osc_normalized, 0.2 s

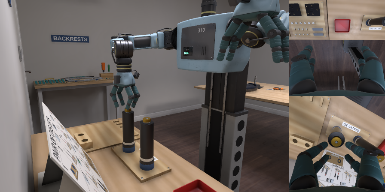R 436 -64 217, 0 0 -100, -41 91 0, 41, tips 19 -29 131, 19 28 131, -19 28 131, -19 -28 131. L 321 372 412, 0 0 -100, 0 -100 0, 112, tips 19 66 131, 19 -66 131, -19 -66 131, -19 66 131. Base. Camera 758 632 416, -50 -84 -21, -86 51 0

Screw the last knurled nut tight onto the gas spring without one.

[-0.034, 0.033, -0.002, 0.001, 0.000, 0.623, 0.29, 0.000, 0.007, 0.000, 0.000, -0.007, -0.001, 0.000, -0.008, 0.001, 0.000, 0.006, 0.000, 0.000, 0.000, 0.000, 0.000, 0.000, 0.000, -1.00, 0.000, 0.000, 0.000, 0.000, 0.000, 0.000, 0.000, 0.000, 0.000, 0.000, 0.000, 0.000, 0.000, 0.000, 0.000]
